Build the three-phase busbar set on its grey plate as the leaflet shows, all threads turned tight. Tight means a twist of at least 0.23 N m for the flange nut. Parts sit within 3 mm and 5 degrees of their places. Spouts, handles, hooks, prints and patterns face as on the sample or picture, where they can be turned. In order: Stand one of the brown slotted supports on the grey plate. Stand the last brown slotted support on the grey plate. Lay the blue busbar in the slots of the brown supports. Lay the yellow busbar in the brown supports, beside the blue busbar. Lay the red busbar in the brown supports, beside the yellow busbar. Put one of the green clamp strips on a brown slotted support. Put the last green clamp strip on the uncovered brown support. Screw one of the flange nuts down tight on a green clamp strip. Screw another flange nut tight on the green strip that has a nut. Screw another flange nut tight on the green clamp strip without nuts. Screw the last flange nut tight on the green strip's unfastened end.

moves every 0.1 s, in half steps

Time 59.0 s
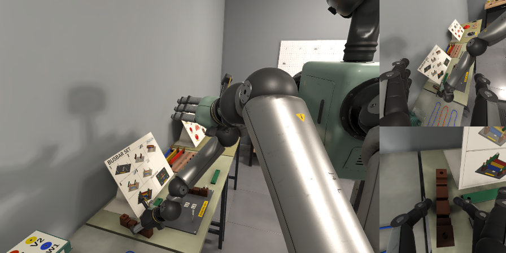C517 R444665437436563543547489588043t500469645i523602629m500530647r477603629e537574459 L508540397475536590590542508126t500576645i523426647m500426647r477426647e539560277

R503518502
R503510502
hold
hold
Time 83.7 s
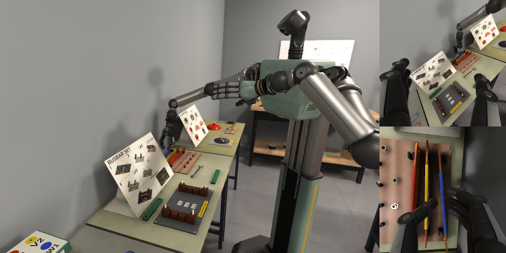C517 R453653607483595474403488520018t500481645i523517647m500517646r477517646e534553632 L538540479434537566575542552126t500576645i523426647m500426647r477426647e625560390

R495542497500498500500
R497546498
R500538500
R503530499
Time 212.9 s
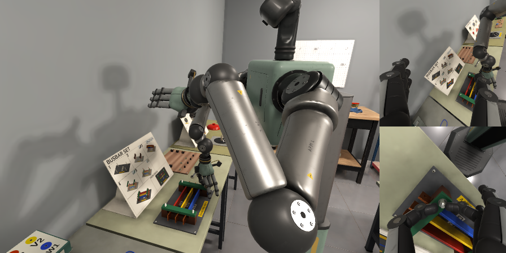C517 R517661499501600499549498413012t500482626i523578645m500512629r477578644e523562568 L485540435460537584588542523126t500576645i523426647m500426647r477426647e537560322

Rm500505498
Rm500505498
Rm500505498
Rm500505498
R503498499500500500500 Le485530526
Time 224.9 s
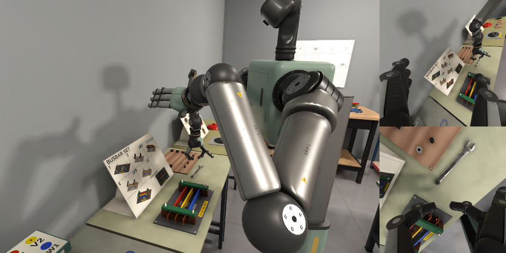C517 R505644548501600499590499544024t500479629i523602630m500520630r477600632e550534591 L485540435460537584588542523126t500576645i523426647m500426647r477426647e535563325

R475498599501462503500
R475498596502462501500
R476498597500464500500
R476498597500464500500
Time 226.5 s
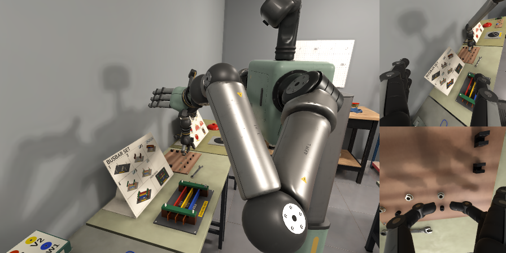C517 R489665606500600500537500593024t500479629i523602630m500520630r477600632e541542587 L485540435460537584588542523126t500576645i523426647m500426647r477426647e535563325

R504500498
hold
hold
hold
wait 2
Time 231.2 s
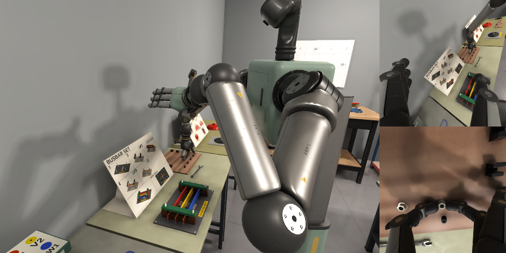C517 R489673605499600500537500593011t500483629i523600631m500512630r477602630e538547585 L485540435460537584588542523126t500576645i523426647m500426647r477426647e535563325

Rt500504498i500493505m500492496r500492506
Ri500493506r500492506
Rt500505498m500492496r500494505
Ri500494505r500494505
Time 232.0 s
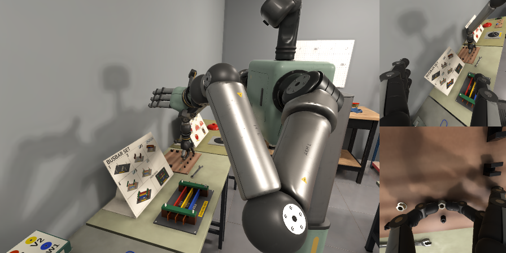C517 R489673605500600502537499593011t500483629i523594636m500512631r477594636e538547585 L485540435460537584588542523126t500576645i523426647m500426647r477426647e535563325

R500472496
R502452497i500494504r500494504
R502434497497498501500
R501424482497494501500
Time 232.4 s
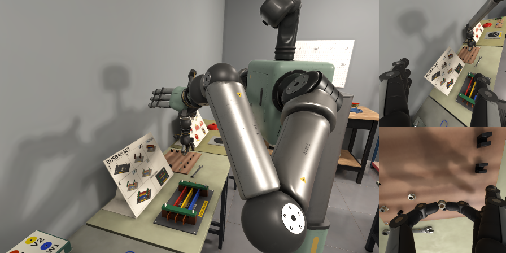C517 R489662604499600500536500593011t500483629i523588641m500512631r477587641e543541588 L485540435460537584588542523126t500576645i523426647m500426647r477426647e535563325

R501424466500490500500
R501434443500484500500i500498501r500498501
R500448424498478499500
R499464409498472499500
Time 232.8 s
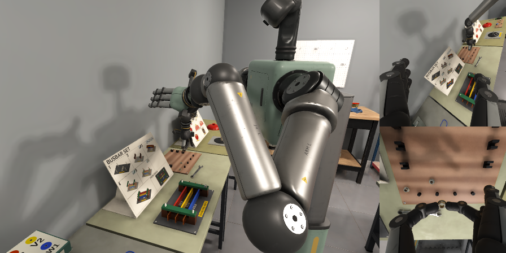C517 R489649591499600500523500597011t500483629i523586642m500512631r477585642e550534591 L485540435460537584588542523126t500576645i523426647m500426647r477426647e535563325

R497476397498470499500i500498501r500498501
R498488395498470499500
R499494393500468500500
R499496393500468500500i500498501m500491495r500498501
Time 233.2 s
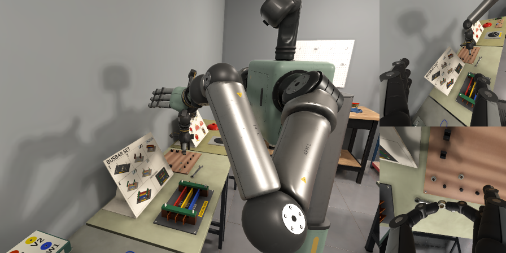C517 R488646569499600500499500600011t500483629i523584642m500512631r477584643e548534591 L485540435460537584588542523126t500576645i523426647m500426647r477426647e535563325

R500498392498468499500
R500498392498468499500e449506480
R501498394498468499500i500498501r500498501e447510476
R499496393498468499500e443514472
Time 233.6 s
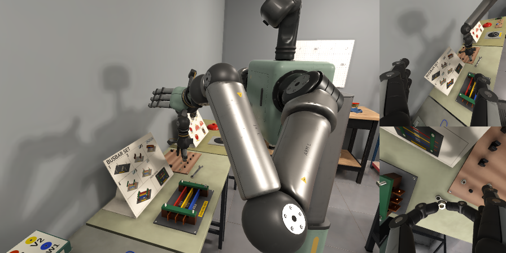C517 R488646546500600499475501597011t500483629i523582643m500512631r477582644e538536587 L485540435460537584588542523126t500576645i523426647m500426647r477426647e535563325

R501500394498468499500
R497500392499468502500
R501502394500468500500
R501506402500470500500
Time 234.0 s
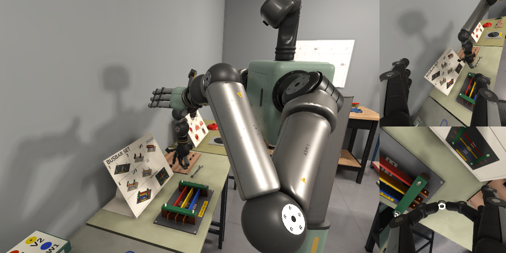C517 R487647523500600499453501588011t500483629i523582644m500512631r477582644e525540579 L485540435460537584588542523126t500576645i523426647m500426647r477426647e535563325

R501510410497474501500
R500516431499480502500
R501520454500486500500
R502520476500492500500
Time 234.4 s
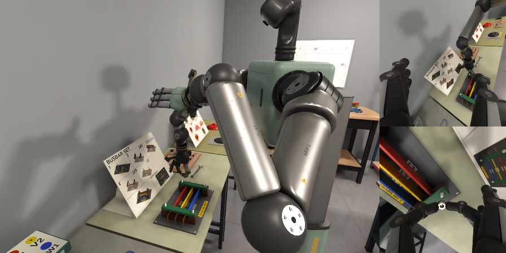C517 R487651509500600499441501581011t500483629i523582644m500512631r477581644e515545570 L485540434460537584588542523126t500576645i523426647m500426647r477426647e535563325

R502516492
R502510501
hold
hold
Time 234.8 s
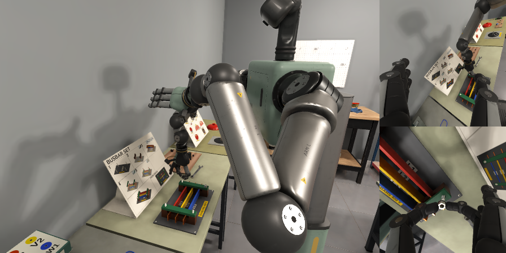C517 R487653509500600499441501580011t500483629i523582644m500512631r477581644e515547569 L485540435460537584588542523126t500576645i523426647m500426647r477426647e535563325

hold
hold
hold
R503498499
R502498501
hold
R502500501
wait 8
R502502501
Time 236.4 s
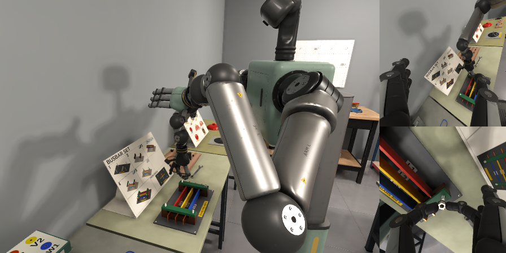C517 R487653509500600499441501580011t500483629i523582644m500512631r477581644e515547569 L485540435460537584588542523126t500576645i523426647m500426647r477426647e535563325

R502506501502498501500
R502508501
R499510502502500501500
R499510502
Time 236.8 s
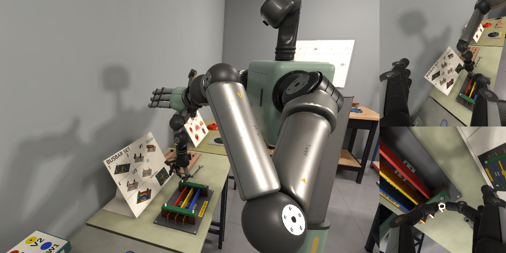C517 R486655510499600500440500580011t500483629i523582644m500512631r477581644e514548568 L485540435460537584588542523126t500576645i523426647m500426647r477426647e535563325

R502508501
R502506501501500503500
R502504501
R504504500
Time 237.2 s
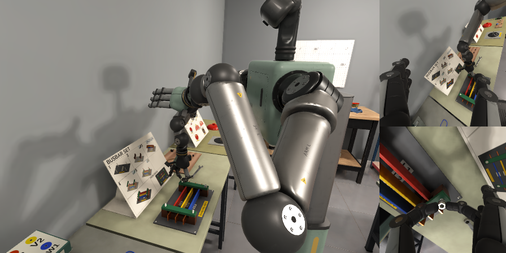C517 R486657510498600500440499580011t500483629i523582644m500512631r477581644e514548568 L485540435460537584588542523126t500576645i523426647m500426647r477426647e535563325

R504504500
R502504501
R502504501
R503506499
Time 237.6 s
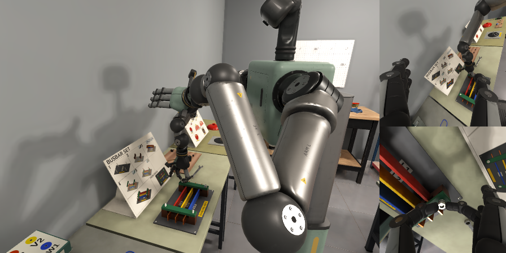C517 R486658510498600500440499580011t500483629i523582644m500512631r477581644e515549568 L485540435460537584588542523126t500576645i523426647m500426647r477426647e535563325

R503506499
R502504501
R502502501
R502502501
hold
R502498501
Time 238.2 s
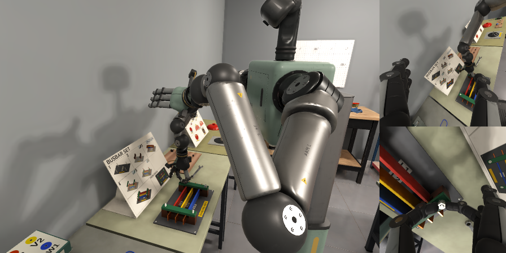C517 R486659510498600500440499580011t500483629i523582644m500512631r477581644e515550567 L485540434460536584588542523126t500576645i523426647m500426647r477426647e535563325

hold
hold
hold
hold
hold
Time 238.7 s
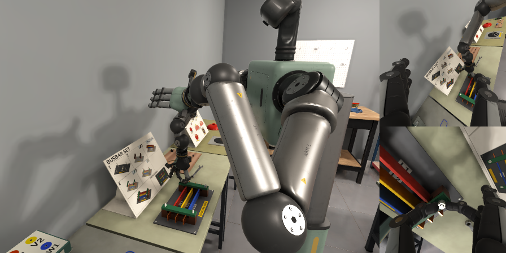C517 R486659510498600500440499580011t500483629i523582644m500512631r477581644e515550567 L485540435460537584588542523126t500576645i523426647m500426647r477426647e535563325

R503500499503516499500i500499500m500490494r500499500
R503502499507536500500t500507497m500488493
R503502499508566502500i500498501r500499500
R503502499508594502500i500497501r500497501
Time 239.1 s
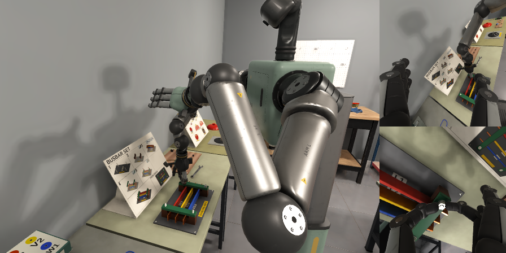C517 R487659510499600505473495596010t500484629i523580644m500512631r477580644e513551565 L485540434460536584588542523126t500576645i523426647m500426647r477426647e535563325

R504500498504608500500
R504500498504612500500t500504499i500500499m500492496r500501500
R504502498504610500500t500503499i500506497m500494497r500506497
R503502499505610499500i500509495r500509496
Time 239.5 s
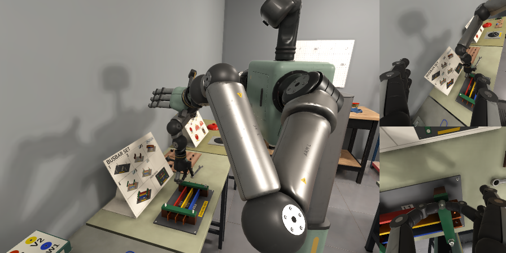C517 R487659510504600506552493585010t500484628i523581643m500512631r477582643e514555564 L485540435460537584588542523126t500576645i523426647m500426647r477426647e535563325

R501502498508610493500i500510495r500508495e482502478
R501502498512608486500i500507496r500507496e463482467
R500500500511610485500
R500500500507608488500t500502500i500503498m500493496r500503498e500502500
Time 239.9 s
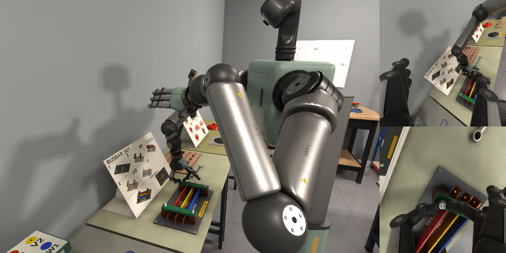C517 R487659509517598503596483521010t500485628i523589639m500513631r477590639e510554560 L485540434460536584588542523126t500576645i523426647m500426647r477426647e535563325

R502502501503610495500
R503502502501612498500
R503502502500608500500
R503502502502608501500
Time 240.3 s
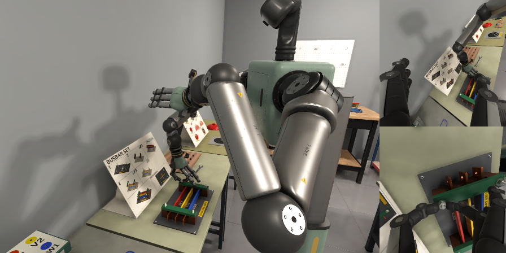C517 R487659509515598489581481444010t500485628i523591638m500513631r477590638e517556566 L485540435460536584588542523126t500576645i523426647m500426647r477426647e535563325

R504502500507608504500
R504502500514610508500
R504502500518610506500e517510507
R504502500517610503500
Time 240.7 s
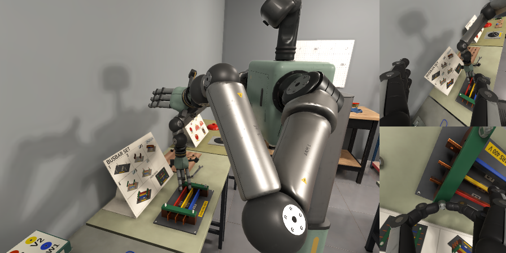C517 R486659509502600491515491401010t500484628i523591638m500513631r477590638e523558571 L485540435460537584588542523126t500576645i523426647m500426647r477426647e535563325

R504502500511610502500
R504502500506610501500m500492496
R503502502503608499500t500503499i500499501m500492495r500499501
R503502502502610501500i500497502m500491495r500498502e505512499
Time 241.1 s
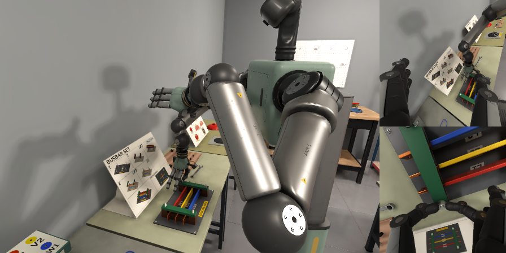C517 R486659509496600495437494423010t500484629i523590638m500512630r477590638e526562571 L485540434460536584588542523126t500576645i523426647m500426647r477426647e535563325

R506502501502610501500t500504499i500496503m500490495r500496502
R506502501502608501500i500495503m500489494r500496502
R506502501501610498500t500505498i500495503
R506502501501604498500t500504498i500497502m500491495r500498501
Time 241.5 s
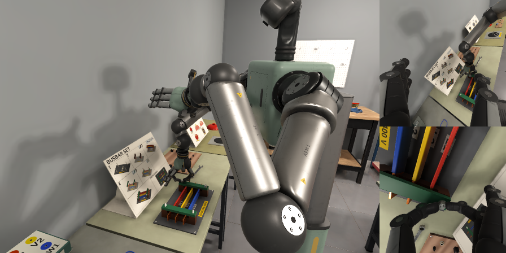C517 R486659510494600499400494492010t500484629i523585641m500512630r477586641e527565570 L485540435460537584588542523126t500576645i523426647m500426647r477426647e535563325

R507502500502578501500t500501499i500501500m500497498r500501500
R507502500502548501500t500499500i500503498m500501500
R505500499500508500500e495496497
R504496500500474500500t500498500
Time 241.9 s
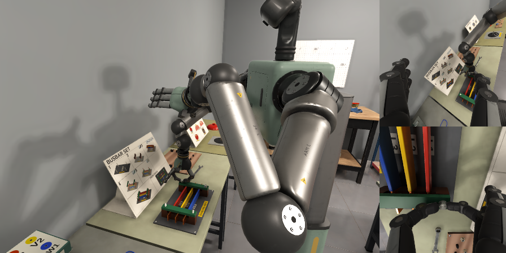C517 R486659510494600501402494517012t500484628i523587640m500514631r477587641e527566569 L485540435460537584588542523126t500576645i523426647m500426647r477426647e535563325

R503494499498436499500t500498500m500501500
R503498499498408499500t500496500m500503500
R502498501497398501500t500496500i500505497m500505499r500505496
R500498500497396501500i500509494m500506499r500510493
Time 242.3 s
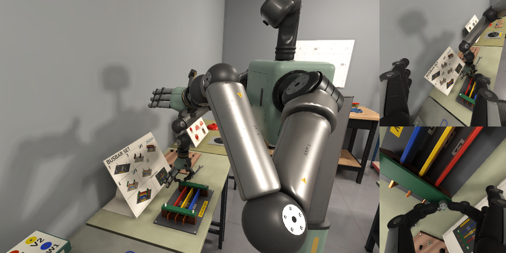C517 R486659510495600497413494452019t500481628i523590639m500518630r477589639e527564570 L485540435460537584588542523126t500576645i523426647m500426647r477426647e535563325

R501498498497394501500i500511493m500503500r500512492
R500498500497394501500i500510493r500510492e487484499
R502498501498394499500t500499501i500507494r500506495
R502498501497394501500r500504497
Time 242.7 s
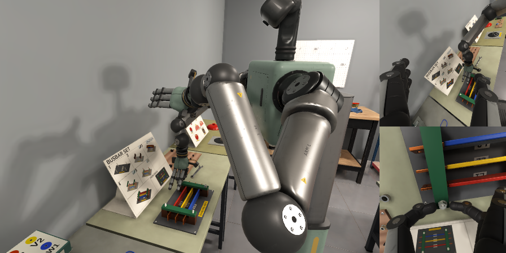C517 R487659509499600494472494404023t500479629i523600631m500520630r477598633e525560571 L485540435460537584588542523126t500576645i523426647m500426647r477426647e535563325

R503500499493394500500i500502498
R502498501488394500500i500502498
R502498501484394495500
R500498500482394492500e473484487
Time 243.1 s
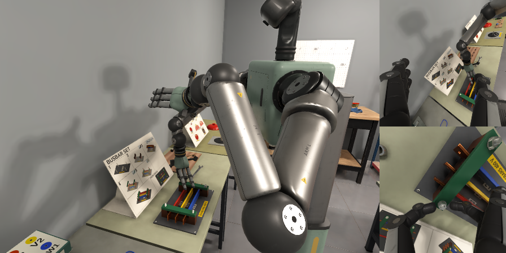C517 R487659509508599488548485414023t500479629i523598633m500520631r477602629e523558571 L485540435460537584588542523126t500576645i523426647m500426647r477426647e535563325

R500498500488396493500
R500498500493394496500i500503498
R501498498497394498500
R501498498497394501500i500504496
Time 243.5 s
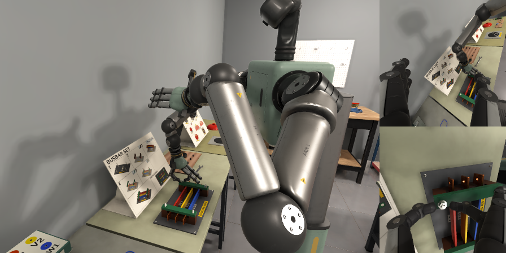C517 R487659509519598495595480475023t500479629i523600632m500520631r477603629e515556565 L485540435460537584588542523126t500576645i523426647m500426647r477426647e535563325

R503498499499396502500i500503497e459484463
R503498499499394506500e459470467
R503498499496396511500
R503500502491394516500
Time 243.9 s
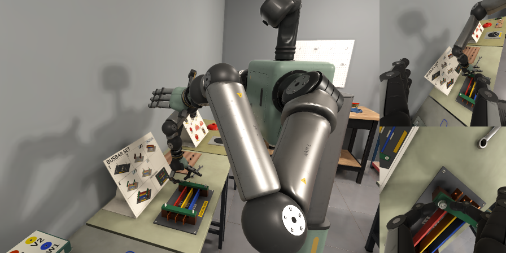C517 R487659509512599506585487550023t500479629i523602629m500520631r477603629e508551560 L485540434460536584588542523126t500576645i523426647m500426647r477426647e535563325

R505500503489396512500
R503498502491394508500
R502498501494396503500
R502500501497396501500t500502500m500498500
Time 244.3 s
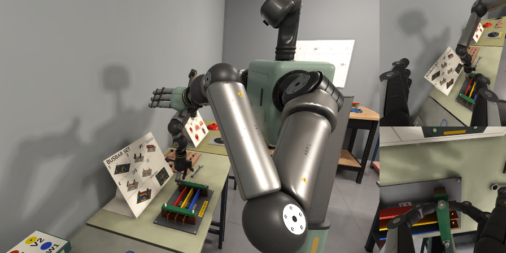C517 R487659510502600506525494597023t500479629i523602629m500520631r477603629e509548562 L485540435460537584588542523126t500576645i523426647m500426647r477426647e535563325

R500498500498394499500t500505500m500495500
R501498498498398499500
R501498498497422501500t500504500m500495500
R503500502498452499500t500503500m500495500
